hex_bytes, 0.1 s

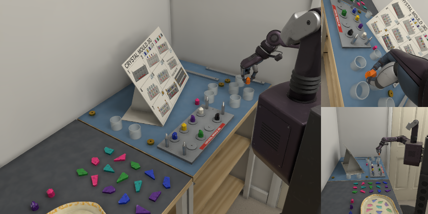R 335 650 1117, 0 100 1, -100 0 -1, 6, tips 13 25 104, 14 50 105, 6 38 53, -8 34 48, -18 35 43. Base. Camera 759, -3 57 82, 100 6 0

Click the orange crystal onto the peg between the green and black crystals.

8B68D77F97FE7F3743FFF800800800800800800800800800800800800800800800800800800
